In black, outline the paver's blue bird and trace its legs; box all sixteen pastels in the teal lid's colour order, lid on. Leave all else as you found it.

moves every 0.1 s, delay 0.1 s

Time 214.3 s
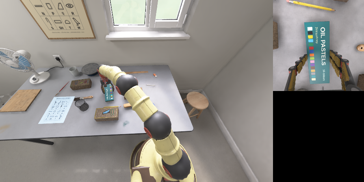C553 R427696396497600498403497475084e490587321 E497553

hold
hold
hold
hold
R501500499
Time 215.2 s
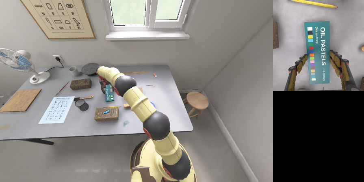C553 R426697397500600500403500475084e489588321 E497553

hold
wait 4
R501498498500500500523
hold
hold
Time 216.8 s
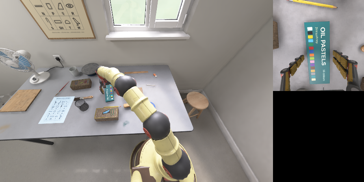C553 R427697396500600500403500475108e489587321 E497553

R510462487
R517455480
R521453475
R522458474
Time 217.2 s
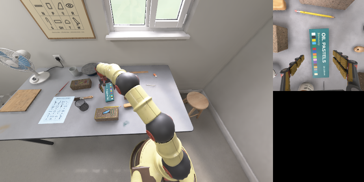C553 R430684392500600500403500475108e493577315 E497553

R519465476
R515473481
R510481487
R506488493
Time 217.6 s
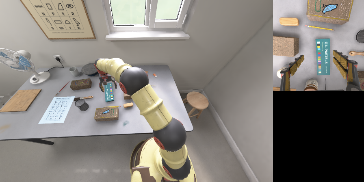C553 R437670383499600501403499475108e500563307 E497553

R503495496
hold
hold
hold
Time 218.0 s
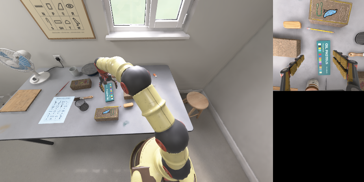C553 R439668381500600500403500475108e502561305 E497553

hold
hold
hold
hold
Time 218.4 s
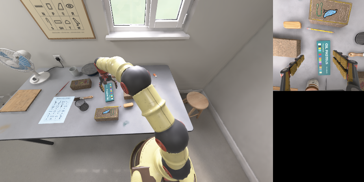C553 R439667381500600500403500475108e502561305 E497553

hold
hold
hold
hold
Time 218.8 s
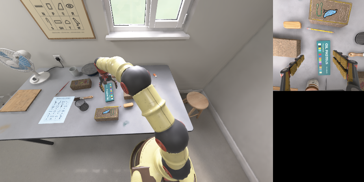C553 R439667381500600500403500475108e502561305 E497553

done
